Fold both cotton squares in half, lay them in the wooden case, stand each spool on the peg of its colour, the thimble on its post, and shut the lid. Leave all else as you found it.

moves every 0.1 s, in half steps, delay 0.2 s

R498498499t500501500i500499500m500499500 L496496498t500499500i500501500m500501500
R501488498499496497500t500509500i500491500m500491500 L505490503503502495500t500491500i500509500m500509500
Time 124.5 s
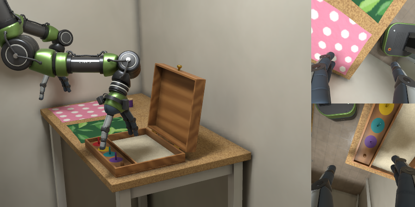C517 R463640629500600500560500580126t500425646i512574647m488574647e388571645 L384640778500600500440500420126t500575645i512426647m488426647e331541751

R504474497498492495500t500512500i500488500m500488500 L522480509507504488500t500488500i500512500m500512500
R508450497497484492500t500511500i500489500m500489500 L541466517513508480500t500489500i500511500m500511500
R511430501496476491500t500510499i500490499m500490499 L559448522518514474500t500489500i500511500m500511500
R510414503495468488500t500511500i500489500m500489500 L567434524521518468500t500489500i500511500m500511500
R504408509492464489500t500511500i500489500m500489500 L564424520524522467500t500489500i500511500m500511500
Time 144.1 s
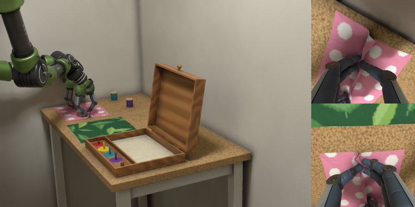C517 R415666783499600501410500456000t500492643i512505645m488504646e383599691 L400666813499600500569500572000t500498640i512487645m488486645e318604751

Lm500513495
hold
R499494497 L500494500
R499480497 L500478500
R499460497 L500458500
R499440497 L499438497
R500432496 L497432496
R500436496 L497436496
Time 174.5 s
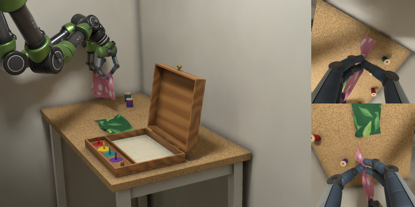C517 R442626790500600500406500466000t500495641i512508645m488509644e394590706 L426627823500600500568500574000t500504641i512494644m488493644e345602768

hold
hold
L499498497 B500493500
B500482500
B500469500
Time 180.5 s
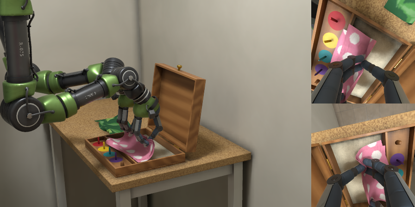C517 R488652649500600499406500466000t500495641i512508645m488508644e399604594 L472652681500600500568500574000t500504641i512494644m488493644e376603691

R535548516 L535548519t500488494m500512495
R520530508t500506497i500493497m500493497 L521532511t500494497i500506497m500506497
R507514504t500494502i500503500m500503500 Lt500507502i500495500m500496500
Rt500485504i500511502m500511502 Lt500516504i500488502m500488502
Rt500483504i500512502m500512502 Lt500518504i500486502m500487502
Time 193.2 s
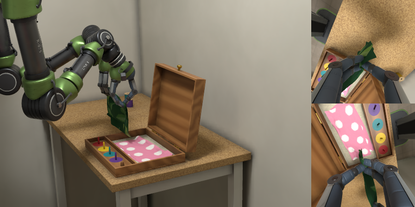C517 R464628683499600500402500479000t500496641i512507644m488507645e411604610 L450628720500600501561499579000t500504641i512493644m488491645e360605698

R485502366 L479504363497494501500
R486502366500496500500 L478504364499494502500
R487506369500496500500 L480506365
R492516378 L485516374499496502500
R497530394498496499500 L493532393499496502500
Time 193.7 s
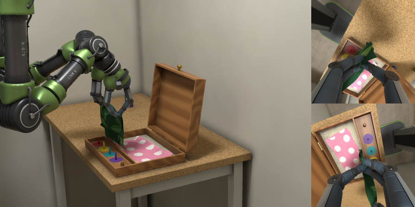C517 R462628655500600501403500475000t500496641i512507644m488507645e398604588 L446628692500600501558499581000t500504641i512493644m488491645e358605697

R512550434 L508552432
R529564475 L526564475
R551562511 L548562512
R567550528 L566552530
R575536537 L575540537
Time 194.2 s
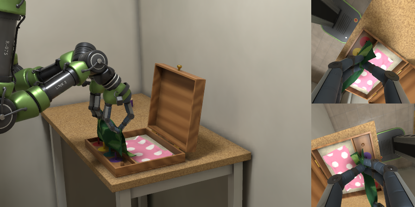C517 R464637639500600500404500473000t500496641i512507644m488507645e384600579 L447637675499600501557499582000t500504641i512493644m488491645e362605694

R580530537 L579532539
R580530537 L578532541
R578534536 L576536540
R574540536 L574542539
R572546535 L571548537
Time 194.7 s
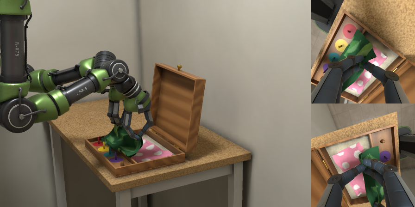C517 R480645646499600500404499473000t500496641i512507644m488507645e394604590 L463645683499600500556500583000t500504641i512493644m488491645e371604692

R566552533 L567554535
R561558530 L560558532
R549556523 L550556526
R535548519 L536548521
R521530511t500506497i500494497m500493497 L522532514t500494497i500506497m500508496
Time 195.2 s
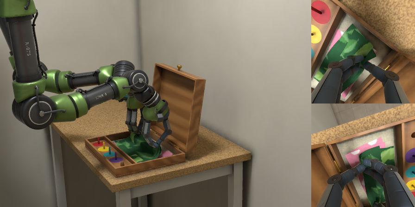C517 R495656653499600500404499473000t500496641i512507644m488507645e406605599 L477656690499600500556500583000t500504641i512493644m488491645e382601692

Rt500493502i500505501m500504500 L509516509t500507502i500495501m500498500
Rt500484504i500512502m500511502 Lt500516504i500488502m500490501
Rt500482504i500514502m500513502 Lt500518505i500487503m500488502
Rt500487503i500510502 Lt500512503i500490502m500490502
Rt500495501m500505501 Li500496501m500496501
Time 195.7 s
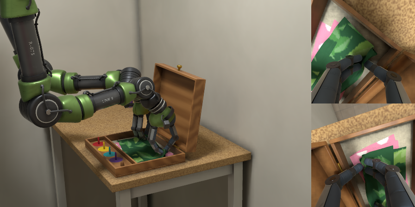C517 R499661655500600500404500473009t500487644i512513646m488513646e410605602 L481661692499600501556500583010t500513644i512487646m488487645e387599692

Ri500501500 Lt500501500i500499500
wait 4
R496498503 L497500501
L496500503
hold
hold
hold
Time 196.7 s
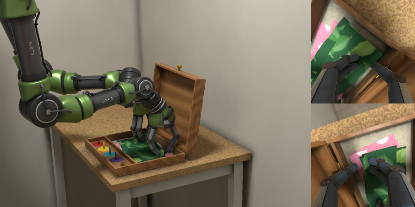C517 R498661655500600500404500473024t500479646i512520646m488520647e410605602 L481662692499600501556500583024t500521646i512480647m488480647e387600692

hold
R497482501 L500484500
R492468498 L495470497
R464464488 L470464489
R434476475 L442474477
R419500469 L429498472
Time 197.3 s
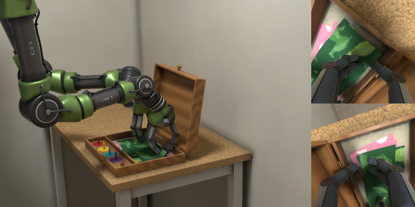C517 R498659655500600500404500473024t500479646i512520646m488520647e410605602 L481660692499600501556500583024t500521646i512480647m488480647e386600692

R426522473 L437520474
R451536481 L459534483
R478536491 L481536492
R494526499 L494526499
hold
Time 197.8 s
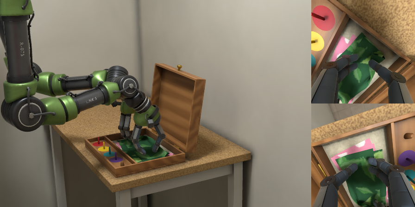C517 R485660650500600500404500473024t500479646i512520646m488520647e399605594 L470660687500600501556500583024t500521646i512480647m488480647e377602692

hold
hold
hold
hold
R498502499 L500502500499506497500t500503501i500497500m500497500
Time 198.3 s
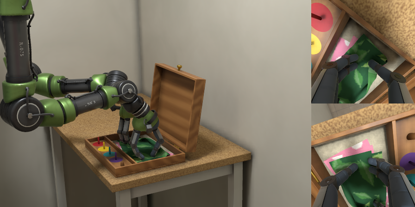C517 R485663650500600500404500473024t500479646i512520646m488520647e399604593 L470663687499600501556500583023t500521645i512480647m488480647e376603692

L501502503499510497500t500506501i500494500m500495500
R498502499 L503502504499514497500t500507501i500494500m500494500
Ri500501501 L503502504498514499500t500507500i500494500m500494500
R498502499t500501500m500500499 L504502502498514499500t500508500i500493500m500493500
R496502500 L501502503500514500500t500509500i500492500m500493500
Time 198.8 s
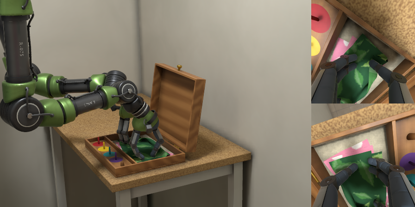C517 R485663650500600500404500473024t500479646i512519646m488520647e399604593 L470663687501600500560499580029t500523645i512477646m488477646e375603693

R494502499 L501502503500512500500t500509500i500492500m500493500
R492502498 L501502503500510500500t500510500i500491500m500492500
R492502498i500502501m500500501 L501502503500510500500i500492500m500493500
R490502497 L501502503500510500500t500508500i500491500m500492500
Ri500503501 L501502503500508500500
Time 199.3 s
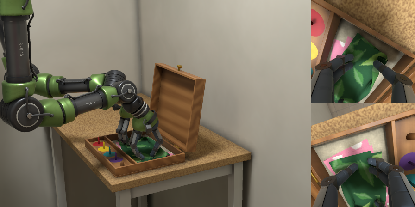C517 R484663650500600500404500473023t500479645i512518646m488519646e399604593 L471663688501600500567499574048t500534645i512469646m488469646e374603693

R493502496 L501502503500508500500m500496500
R493502496i500504501m500501500 L501502503500506500500t500500501i500500501m500499500
R492502498 L503500504500508500500t500498500i500502500m500501500
R492502498m500502500 Lt500499500
R492502498i500504501 L503502504500506500500t500502500i500499500m500498500
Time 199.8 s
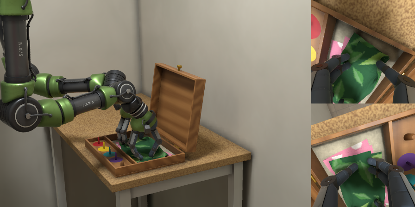C517 R483663649500600500404500473022t500479645i512518646m488519646e398604592 L472663688501600500571499570060t500539645i512461646m488463646e374603693

R493502496i500504501m500502501 L501502503500506500500t500504500i500497500m500496500
R493502496t500499500 L502502501500506500500t500505501m500495501
R492502498i500504501 L501502503t500508501i500495501m500493501
R492502498i500504501 L503500504500504500500m500493501
R492502498 L503502504500504500500t500510500i500493500m500490500
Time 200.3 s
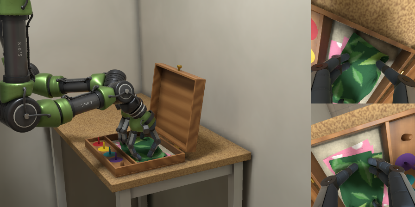C517 R482663649500600500404500473023t500479645i512520646m488520647e397604592 L472663689501600500574499567061t500539645i512460646m488462646e374603693

R491502495 L501502503500504500500i500494500m500490500
R491502495 L499502502500504500500t500509499i500491499m500488499
R491502495 L499502502500504500500t500508499i500491499m500488499
R492502498 L501502503500504500500i500491499m500489499
R492502498 L502500501500504500500t500502500i500491499m500490499
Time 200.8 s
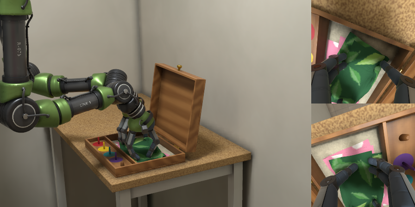C517 R481663649500600500404500473024t500479645i512520646m488520647e396604591 L473663689501600500576500565081t500550646i512453647m488452647e375603694

R492502498 L504500502t500499501i500494500m500493500
R493502496 L502500501500504500500t500501501i500495501m500493500
R493502496 L501498503i500501501m500496500
R493502496 L501498503i500504501m500499500
Rt500501500m500502500
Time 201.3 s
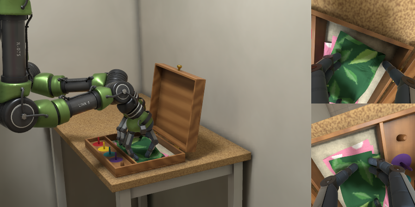C517 R480663648500600500404500473024t500479645i512520646m488520647e395604590 L474663690500600500578500563098t500555646i512441646m488440646e375603694

Li500505501m500505501
R495502497i500505502 Lm500506501
R495500497 L498498499i500504500
R495490497 L498488499m500504500
R495478497 L500476500m500503500
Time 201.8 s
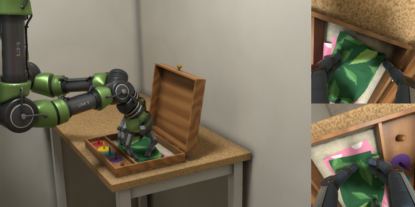C517 R480663648500600500404500473023t500479645i512519646m488520646e395604590 L474663690500600499578500562097t500557646i512444647m488441646e375603694

R496460498i500506501m500500501 L500458500i500501500
R496448498m500499500 L500448500i500499500
R499446502t500499500i500499499 L497448501i500498500m500499500
R499456502i500497499 L499456502
R499472502 L497472501
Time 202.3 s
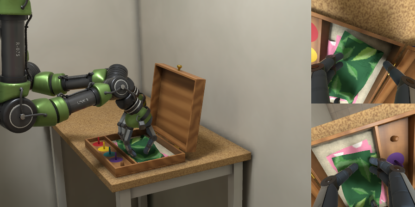C517 R479658648500600500404500473026t500480645i512523648m488521647e394604590 L474658690500600500578500562094t500557646i512446647m488445647e375603694

Ri500498499
L498494499
hold
hold
R498484490500504500500t500497500i500503500m500502500 L497486510t500493500i500508500m500509500
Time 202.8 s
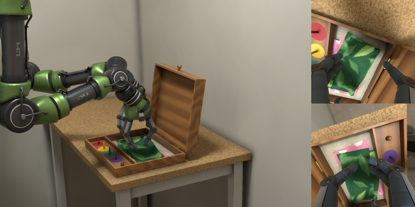C517 R479652648500600500404500473025t500479645i512520646m488521647e395604590 L474652690500600500578500562095t500557646i512445647m488444647e375603694

R498468478500508500500 L497472523500498500500t500489500i500512500m500512500
R497440462500516500500m500502500 L496446543500496500500t500489500i500512500m500512500
R497418446500522500500 L493426560500494500500t500489500i500512500m500512500
R495402432500528500500 L490414579500492500500t500489500i500512500m500512500
R495396419500532500500 L489414594500490500500t500489500i500512500m500512500
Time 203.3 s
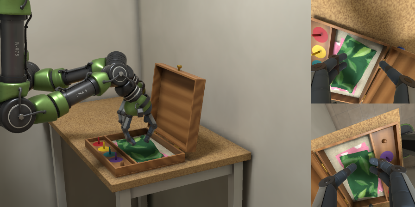C517 R479646644500600500402500479030t500476645i512523646m488522647e394604589 L474647695500600500577500563073t500546646i512456647m488456647e375603694

R495408407498538499500 L488428609500488500500t500497499i500502500m500502500
R496424396497542501500 L487444620502486501500t500489498i500508499m500508499
R496452387497546501500 L487466629502484501500t500498500i500502500m500501500
R496472383499548502500 L486482630502484501500t500490499i500508499m500508499
R495488380498548499500 L487494633500484500500t500501500i500500501m500500501
